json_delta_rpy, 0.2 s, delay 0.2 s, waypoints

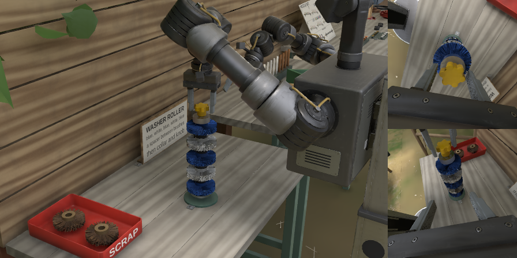R 460 -111 349, 7 76 -65, 100 -8 0, 70. L 475 78 341, 0 0 -100, 97 26 0, 60. Camera -326 1299 914, 51 -76 -41, -83 -56 0

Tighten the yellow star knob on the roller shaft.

{"right": {"position": {"x": 0.4, "y": 0.8, "z": 0.1}, "rotation": {"roll": 0.1, "pitch": 0.4, "yaw": -0.1}}, "left": {"position": {"x": 0.4, "y": -0.2, "z": 0.2}, "rotation": {"roll": 0.1, "pitch": 0.0, "yaw": 25.7}, "grip": 0.21}}
